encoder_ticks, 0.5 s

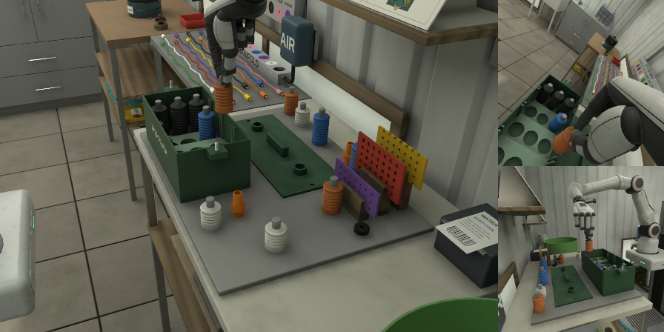R joints -2 22 80 11 97 -127, 610 169 242, 0 5 -100, -4 100 5, 1, tips 22 51 176, 23 83 178, 9 64 89, -14 61 80, -31 60 72. Torso joints 458. Base. Camera 321 -763 612, 30 80 -52, 94 -35 0
2022,2293,2962,2175,3151,601,1,22,51,176,23,83,178,9,64,89,-14,61,80,-31,60,72,458,0,0,2048

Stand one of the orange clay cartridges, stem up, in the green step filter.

2003,2278,2999,2199,3116,616,0,23,63,173,24,71,174,9,64,89,-14,61,79,-31,60,72,458,0,0,2048
